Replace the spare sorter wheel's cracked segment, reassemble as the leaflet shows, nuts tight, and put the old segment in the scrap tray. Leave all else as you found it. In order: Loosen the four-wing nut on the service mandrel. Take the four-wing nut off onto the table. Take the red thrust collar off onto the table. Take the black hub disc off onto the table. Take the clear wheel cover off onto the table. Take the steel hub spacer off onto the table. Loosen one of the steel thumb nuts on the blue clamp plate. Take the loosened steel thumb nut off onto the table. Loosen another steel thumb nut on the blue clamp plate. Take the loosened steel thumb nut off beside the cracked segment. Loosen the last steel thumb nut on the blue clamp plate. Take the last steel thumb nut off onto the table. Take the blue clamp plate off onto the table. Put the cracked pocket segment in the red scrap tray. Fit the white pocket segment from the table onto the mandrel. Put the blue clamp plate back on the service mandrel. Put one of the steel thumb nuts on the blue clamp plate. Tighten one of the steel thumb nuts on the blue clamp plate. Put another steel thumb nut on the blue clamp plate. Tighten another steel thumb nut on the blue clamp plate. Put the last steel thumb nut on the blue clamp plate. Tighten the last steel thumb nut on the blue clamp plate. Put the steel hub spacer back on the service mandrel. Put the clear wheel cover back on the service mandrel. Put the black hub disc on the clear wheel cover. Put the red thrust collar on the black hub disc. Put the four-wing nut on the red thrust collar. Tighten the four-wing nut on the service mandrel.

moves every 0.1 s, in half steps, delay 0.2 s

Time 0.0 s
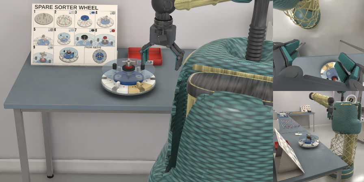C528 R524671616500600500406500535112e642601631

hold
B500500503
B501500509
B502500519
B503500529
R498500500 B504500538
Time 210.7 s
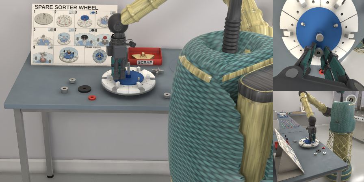C528 R482720696499600500516500401026e579593688

R500500498500618498500
R500500498500618498500
R500500500500618498500e441456439
R500500498502620498500e441462437
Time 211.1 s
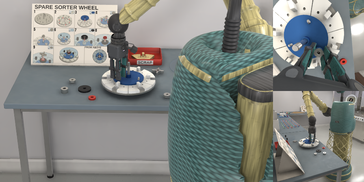C528 R482720696499600499435499424026e570584679

R500500498502618498500
R500500498500618498500
R500500498500618496500
R500500498500620496500e434480430
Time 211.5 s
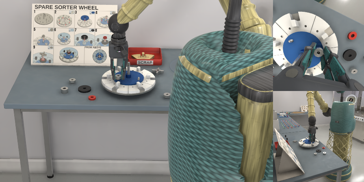C528 R482720696499600500400499502026e559575666

R500500498500620496500
R500500500500618496500
R500500500500618496500e434496430
R500500498500618496500
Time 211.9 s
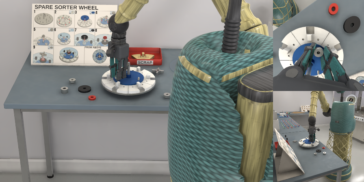C528 R482720696499600499439500579026e545571652

R500500500500614498500e437504435
R500500500500592498500
R500500500500564496500
R500498500500532498500
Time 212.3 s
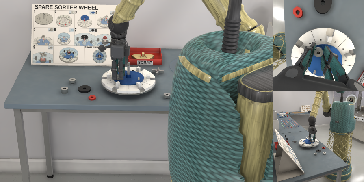C528 R482720696499600500522501598026e532571638

R500498500502510498500
hold
hold
R500498500502500500510
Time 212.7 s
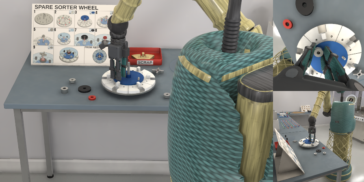C528 R481720696500600499550501587026e527572632

R500498500502500500508
Re502500502
R500500498
R500500498500494500500
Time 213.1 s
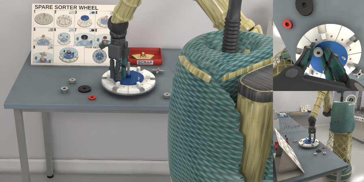C528 R481720696500600500550500586035e527572632

R500500500500472500500
R500500500500446500500
R502500500498416500500
R500500500498392500500e557496563
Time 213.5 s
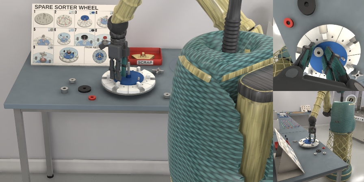C528 R481720696500600500542500591034e528571634

R500500500500382500500
R500500500500382500500e565504568
R500500498498382500500
R500500500498382500500
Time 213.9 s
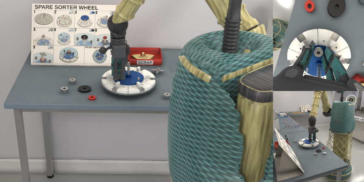C528 R482720696500600500470500595034e539570645

R500500500498382502500e563516567
R500500498498382500500e564522570
R500500500500382500500
R500500500500382500500e561534565
